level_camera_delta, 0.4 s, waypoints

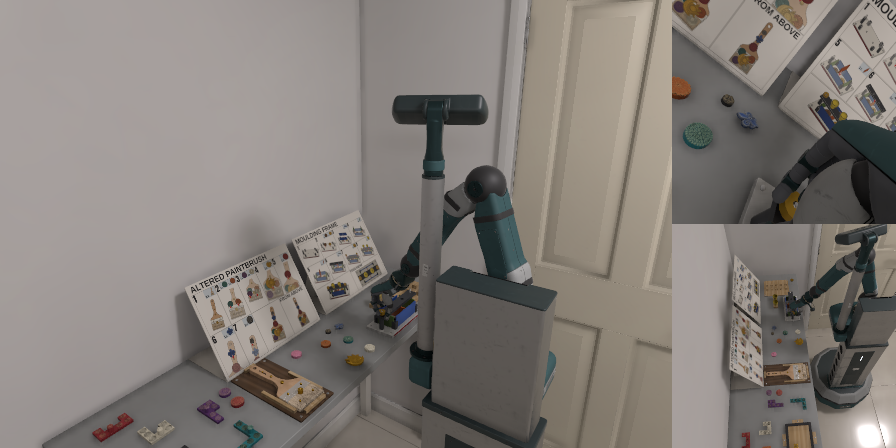R 125 788 1342, 0 100 0, -67 0 75, 12, tips 15 25 125, 16 61 124, 6 43 74. Base. Camera 870, -1 33 94, 100 3 0

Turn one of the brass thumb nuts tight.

R497498502500498500521t500500500i486541497m500500499 B501500498
